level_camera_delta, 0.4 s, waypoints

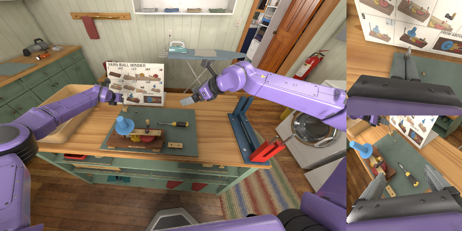R 74 316 428, -61 67 43, 57 0 82, 94. L -348 482 614, 4 72 69, 100 1 -6, 6. Base. Head -6 46. Camera 594, 0 72 70, 100 0 0

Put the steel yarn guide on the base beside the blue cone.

R500500499 L506455347500500500494 B500500500
